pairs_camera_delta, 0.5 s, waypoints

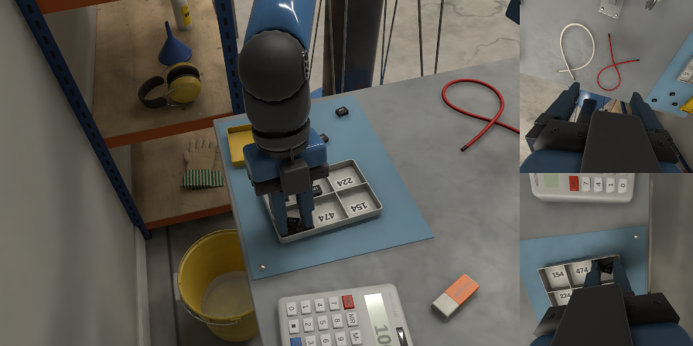R 46 63 614, 14 80 58, -96 27 -13, 25. L 386 -227 592, 8 65 76, -94 31 -17, 94. Camera 528, -8 -65 -76

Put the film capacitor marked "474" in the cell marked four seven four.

R: position x=+0 y=+1 z=+0 grip=-12 | L: position x=+0 y=+0 z=+0
